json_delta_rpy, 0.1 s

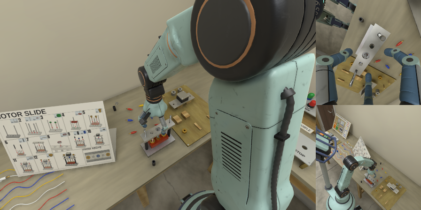R 357 -35 154, -9 0 -100, 100 0 -9, 85, tips 0 -51 147, 44 25 146, -44 26 147. Base. Camera 38 167 696, 56 -37 -74, -55 -84 0

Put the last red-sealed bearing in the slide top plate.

{}
